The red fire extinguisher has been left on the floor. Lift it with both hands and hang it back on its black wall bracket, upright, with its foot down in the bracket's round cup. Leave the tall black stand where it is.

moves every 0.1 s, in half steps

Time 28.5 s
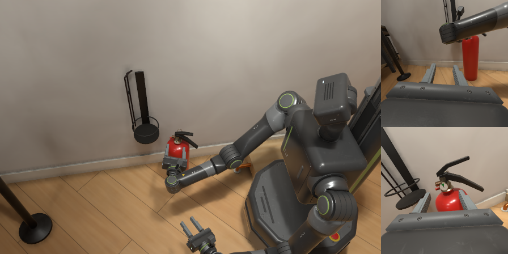C550 R483825497502506600597524497070e548808471 L496840409442500582579526556042e601835371

hold
R501498502
hold
hold
R499498496495496497514
R493496490489492493500
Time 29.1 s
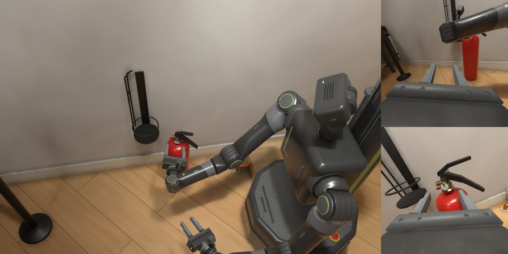C550 R482825497501508600597523497070e548808471 L496840409442500582579526556042e601835371

R488496481483488487500
R483498474479484481500
R483498472477480480500
R483496472477478480500
R483498472479478481500
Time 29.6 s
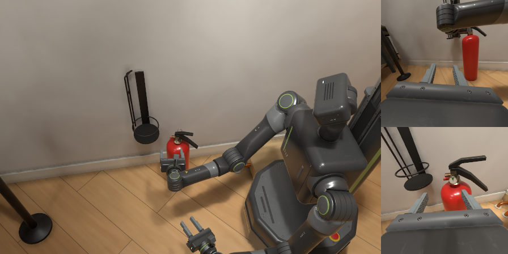C550 R477824490487530594599506512084e551809468 L496840409442500582579526556042e601835371

R483502472479476481500
R486506475480474483500
R488510476482474483500
R488514476482474483500
R488518476482472485500
